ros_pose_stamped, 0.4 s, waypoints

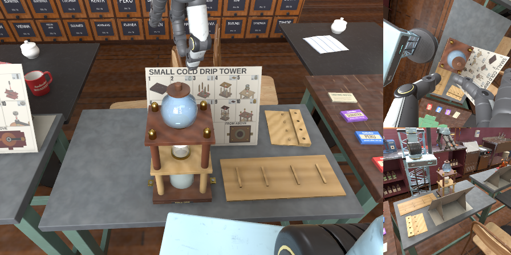R 409 231 520, 0 1 -100, 88 48 0, 27, tips 0 -26 176, 30 125 157, 0 24 178, -30 125 157. Camera -33 167 765, 70 9 -71, 13 -99 1
pose: {position: {x: 0.4094, y: 0.2310, z: 0.5197}, orientation: {x: -0.510, y: -0.860, z: -0.003, w: 0.001}}
gripper: {position: 0.0265}
thumb: {thumb_x: 0.0000, thumb_y: -0.0262, thumb_z: 0.1758}
index: {index_x: 0.0303, index_y: 0.1246, index_z: 0.1572}
middle: {middle_x: 0.0000, middle_y: 0.0236, middle_z: 0.1778}
ring: {ring_x: -0.0303, ring_y: 0.1246, ring_z: 0.1571}

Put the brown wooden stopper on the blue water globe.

pose: {position: {x: 0.3832, y: 0.2126, z: 0.5307}, orientation: {x: -0.510, y: -0.860, z: 0.001, w: 0.003}}
gripper: {position: 0.0264}
thumb: {thumb_x: 0.0000, thumb_y: -0.0260, thumb_z: 0.1757}
index: {index_x: 0.0303, index_y: 0.1245, index_z: 0.1574}
middle: {middle_x: 0.0000, middle_y: 0.0235, middle_z: 0.1779}
ring: {ring_x: -0.0303, ring_y: 0.1246, ring_z: 0.1574}
